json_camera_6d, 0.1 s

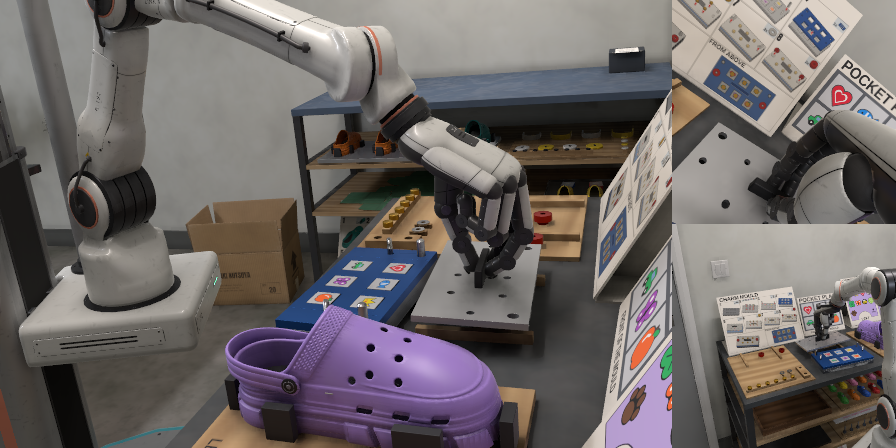R 188 44 923, 11 94 32, 93 1 -37, 4, tips 21 52 176, 34 77 179, 10 78 178, -14 58 82, -31 58 74. Base. Camera 1224, -11 -94 -31
{"arm": {"position": [0.188, 0.044, 0.923], "rotation": [0.349, -0.343, 0.872, 0.930, 0.015, -0.366], "gripper": 0.004, "thumb": [0.021, 0.052, 0.176], "index": [0.034, 0.077, 0.179], "middle": [0.010, 0.078, 0.178], "ring": [-0.014, 0.058, 0.082], "little": [-0.031, 0.058, 0.074]}, "base": [0.000, 0.000, 0.000]}

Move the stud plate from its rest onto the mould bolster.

{"arm": {"position": [0.186, 0.037, 0.920], "rotation": [0.349, -0.343, 0.872, 0.930, 0.015, -0.366], "gripper": 0.000, "thumb": [0.025, 0.082, 0.165], "index": [0.030, 0.061, 0.172], "middle": [0.008, 0.064, 0.171], "ring": [-0.015, 0.060, 0.080], "little": [-0.031, 0.059, 0.072]}, "base": [0.000, 0.000, 0.000]}
